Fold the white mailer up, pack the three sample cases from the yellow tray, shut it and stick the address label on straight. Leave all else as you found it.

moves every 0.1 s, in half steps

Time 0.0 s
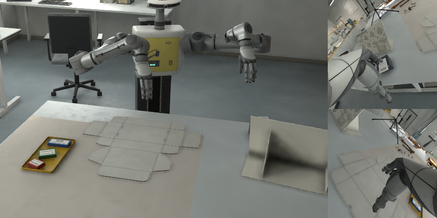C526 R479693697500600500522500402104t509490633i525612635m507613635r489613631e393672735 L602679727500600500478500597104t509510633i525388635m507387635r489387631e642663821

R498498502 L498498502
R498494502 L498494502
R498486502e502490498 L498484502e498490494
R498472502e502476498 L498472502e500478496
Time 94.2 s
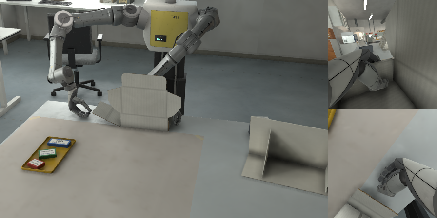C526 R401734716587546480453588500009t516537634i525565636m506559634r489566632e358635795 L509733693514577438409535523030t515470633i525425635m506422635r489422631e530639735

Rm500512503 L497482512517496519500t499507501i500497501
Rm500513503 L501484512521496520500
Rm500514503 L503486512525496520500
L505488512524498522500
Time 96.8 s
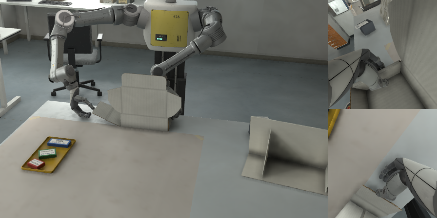C526 R405731714586547481453588501036t514524634i525578636m505576633r489578632e360634791 L509727701482596477403486519024t515470634i525431636m506429636r489428631e559627729

R566508479496494476500t498488500i500511500m501534498r500511500 Lt501497500i500506500m500505500r500504500
R567494485494494475500t498486500i500510500m502533499r500509500 Lt501497500i500503499m500501499r500504500
R567482491494496479500t498485500m502530500 Lt501496500m500502499r499500500
R565476495493496483500t498490500m503523500
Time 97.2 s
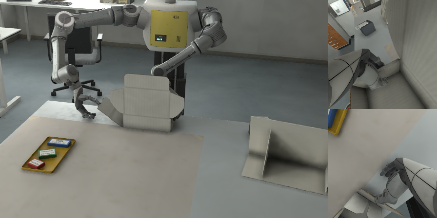C526 R413726710591538482461592499074t511506633i525590636m505601632r489590632e361635790 L510727700483596477403487518022t516466634i526428637m507428636r489429632e560627729

R562476497495496486500m504514499 Lt501496500m500502499
R560474497495498490500t501505500m502498502e505500490 Li499505499r500501500
R558474498496498494500t501509500m500482504e507492486 Lt500497500
R556476496496498496500t502511500m498479503 Lt500497500m500501500
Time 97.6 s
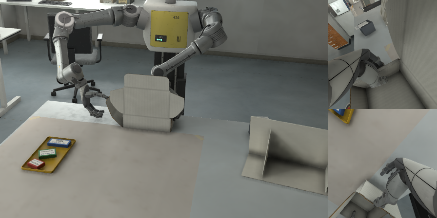C526 R424720708594529483469595496082t511501633i525591636m508608634r489591632e361634789 L510728700483596477403487518018t516462634i525428636m507428635r488428632e560627729

R555480494t502512500m498484501
R555486494500500498500t502512500m499492500 Lt500497500
R559490492500500502500t502512500 Lt500497500
R559494492500500506500t502512500
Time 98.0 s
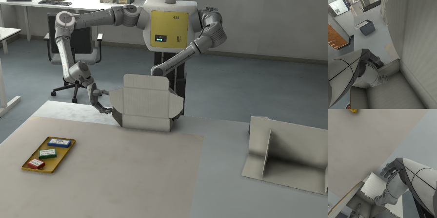C526 R435716706595527482471596495067t512507633i525591636m506591635r489591632e363634786 L510728700483596477403487519015t517459634i525428636m507428636r488429632e560627729

R561496491497500514500t502511500 Lt500497500
R561502491496502520500 Lt500497500
R561508493496504526500t502514500m501504502e549450432
R557514492496504532500t501513501i500499500m501503503r500498500e566434419
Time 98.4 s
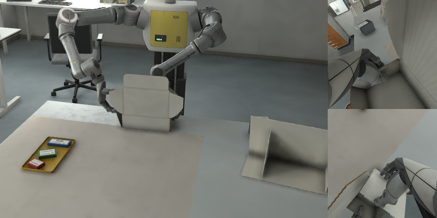C526 R445715704590539480460591494070t510501633i525591636m505582631r489591632e369625776 L509727700483596477403487519012t518456634i525428636m507428636r488429632e560627729

R544520495495504536500t502522500i500493500m501503504r500494500 Lt500494498i499509498m500504499r500502499
R530524496495504538500t503537497i499487498m501502503e586428422 Lt502483492i498515495m500507497r500503499
R520526500495506538500t505551494i499482497m501502503e598434425 Lt503473485i498521492m499510496r500505499
R516530501495506538500t505552494e606442428 Lt503472484i498521492m499509496
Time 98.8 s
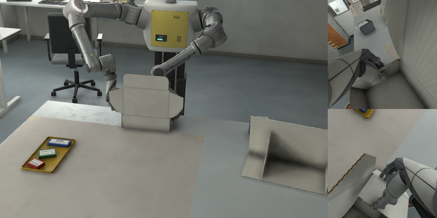C526 R451716702577559475438578494067t509494633i524579634m506576629r489585632e385608762 L510728700482596477403486519005t518452633i525431636m507431635r488431631e560627729

R514534501495506540500t505552494e612456430 Lt503473485
R516540501495506540500t505553494e609476436 Lt503474486m500508497r500504499
R516544499493508538500t505553494e601498444 Lt503474486
R516546499491506533500t505554494e586518450 Lt503473486
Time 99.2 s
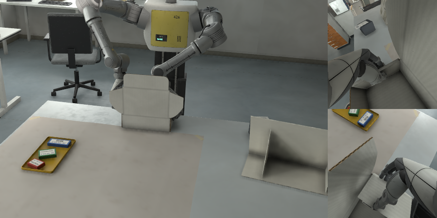C526 R453718702556577468419558497065t509493633i524575633m507573625r489585632e405598752 L510728701482596477403487519004t518452632i526431635m507431634r488432631e559628729

R512542497494504522500t505554494i499496500e555528464 Lt503473486
Rt503534492m500514511r500506500 Lt502474486
Rt500514496i500492499m500506513r500496500 Lt502474486i496521492
Rt499504499i500497500m500508513r500492500 Lt502474486
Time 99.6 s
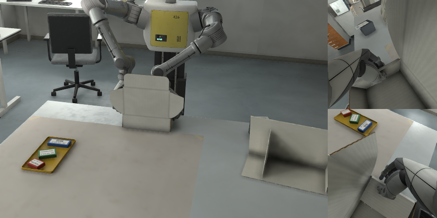C526 R452720702548581466413550497014t517537631i523570633m506563621r489587632e410599749 L510728700483596477403487518004t518451632i525431636m507430635r488431631e560627729

Rt498497501i501502501m500510513r500487500 Lt502475486i497522492r500505498
Rt498493502i501508502m501513513r500489500 Lt502475487
Rt498494501 Lt502475487
Rt498496501 Lt502475487
